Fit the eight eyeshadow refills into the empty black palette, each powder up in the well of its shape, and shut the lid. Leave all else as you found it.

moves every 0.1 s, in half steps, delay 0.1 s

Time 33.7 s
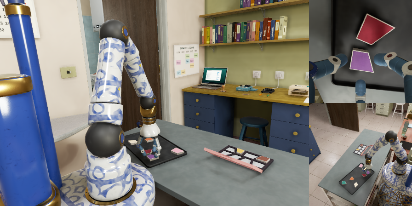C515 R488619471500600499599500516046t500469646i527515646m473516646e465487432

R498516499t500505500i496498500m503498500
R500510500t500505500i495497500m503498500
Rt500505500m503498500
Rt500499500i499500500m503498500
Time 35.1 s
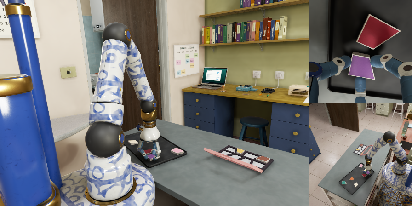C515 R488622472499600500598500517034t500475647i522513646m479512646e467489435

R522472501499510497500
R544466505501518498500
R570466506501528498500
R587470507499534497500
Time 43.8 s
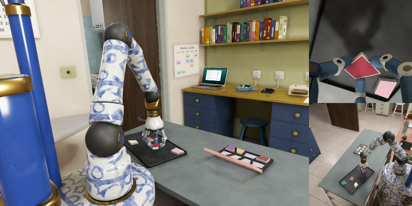C515 R496613483501600501592499540034t500475646i522513646m478513646e468489435

R603482486502534497500
R605488487502534497500
R605492487502534497500
R605494487502534497500
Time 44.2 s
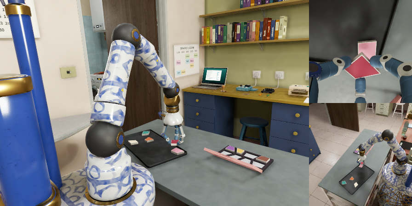C515 R519609480503600502599497514034t500475646i522513646m478513646e475491435

R606496485503534495500
R606500485505534496500
R606504485505534496500
R606508485504534498500
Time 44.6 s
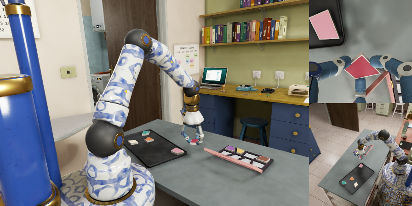C515 R542608477506600503599495488034t500475646i522513646m478513646e485496438

R602514488504534498500
R598522488505532496500
R580526489505526496500
R558526492504520498500
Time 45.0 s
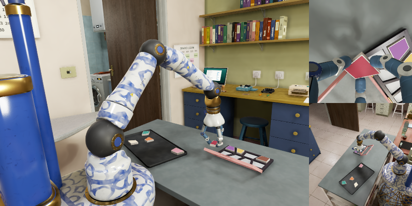C515 R565611474508600503593494463034t500475646i522513646m478513646e498506442

R535526495502516497500
R517526498502512497500
R507514500
Rm503497499
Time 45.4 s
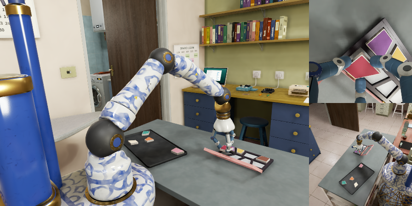C515 R574617473510599504587493451034t500475646i522513646m478513646e504512444

hold
hold
hold
R497510501501498498500t500502499i497499499m503498499
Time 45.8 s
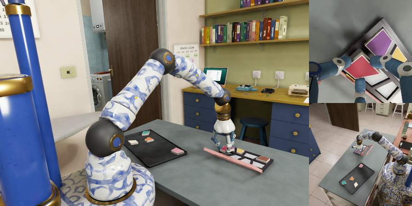C515 R574618473510599504587493451034t500475646i522513646m478512646e504512444

R496518500502496497500t500501500i499500500m501499500
R497512501t500499500i501500500m499500500
Rt500499500i501500500m499501500
R500498500t500498500i502501500m498501500
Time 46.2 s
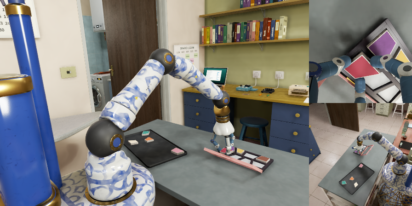C515 R574620473512599505587492452036t500474647i522513646m477512647e504513444

R498494499t500497500i502501500m498501500
R487476502500496500500t500494500i505503500m495503500
R472460504499490502500t500489500i510505500m491506500
R446452510496480502500t500490500i510505500m491506500
